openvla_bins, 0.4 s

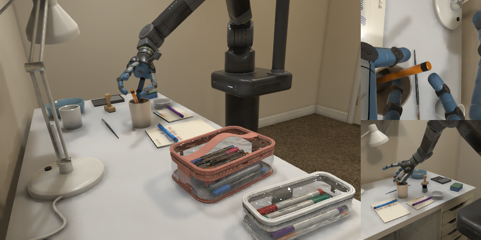R -157 -88 848, -20 88 -43, -98 -15 16, 40, tips 0 -30 142, 90 0 145, 0 26 140, -61 1 156. Camera 329, -6 -94 -34

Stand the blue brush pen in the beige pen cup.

128 124 128 128 128 128 84 128 126 130 128 128 128 128 131 131 128 128 128
